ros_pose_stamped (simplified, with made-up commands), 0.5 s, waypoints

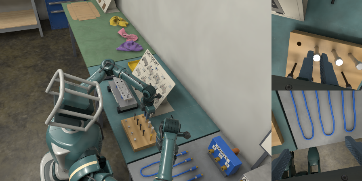R 384 -251 247, 0 0 -100, 0 -100 0, 110. L 473 96 94, 1 0 -100, -1 -100 0, 15. Base. Camera 15 -673 1140, 32 66 -68, 92 -39 5
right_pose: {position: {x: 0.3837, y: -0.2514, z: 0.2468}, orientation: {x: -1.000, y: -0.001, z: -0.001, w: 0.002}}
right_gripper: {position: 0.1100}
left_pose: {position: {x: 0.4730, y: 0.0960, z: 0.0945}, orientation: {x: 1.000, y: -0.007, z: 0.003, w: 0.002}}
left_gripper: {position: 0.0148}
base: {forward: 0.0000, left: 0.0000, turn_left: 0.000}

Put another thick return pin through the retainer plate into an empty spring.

left_pose: {position: {x: 0.4730, y: 0.0959, z: 0.1331}, orientation: {x: 1.000, y: -0.007, z: 0.003, w: 0.002}}
left_gripper: {position: 0.0003}
base: {forward: 0.0001, left: -0.0001, turn_left: 0.000}
